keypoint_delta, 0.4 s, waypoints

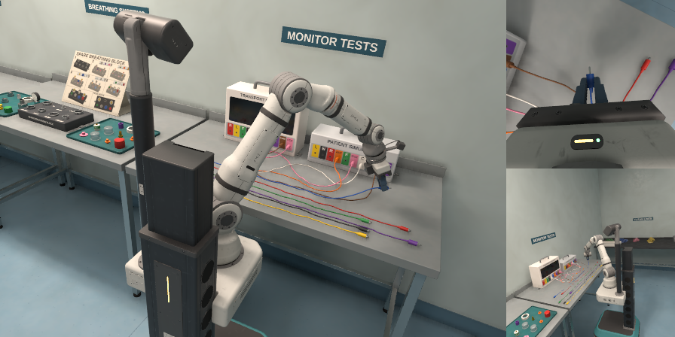R 521 651 1137, 42 91 3, 8 -1 -100, 13. Base. Camera 1557, 3 47 88, 100 -7 0

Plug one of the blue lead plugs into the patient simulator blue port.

R496491559479500528494500559 B500500500
